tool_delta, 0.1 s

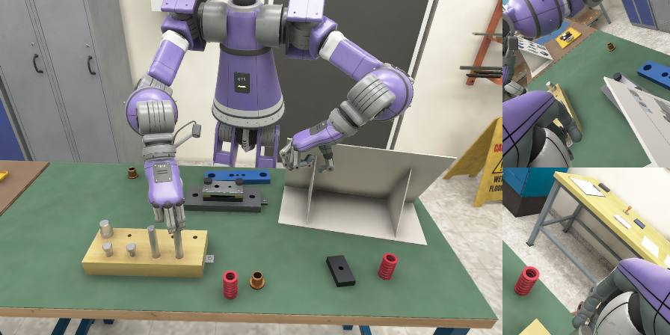R -144 489 528, 0 100 0, 25 0 -97, 9, tips 16 33 124, 24 57 125, 6 56 126, -10 40 60. L 140 434 654, 0 100 0, 100 0 -10, 35, tips 15 -13 110, 15 -81 111, 7 -44 75, -10 -41 66. Base. Camera 632, 2 55 84, 100 -3 0

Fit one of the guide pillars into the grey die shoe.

R504496475500500498491t500515496i498494498m500492496r500501497 L500500500500500500501t499500501i500500500m500500500r500500500 B500500500
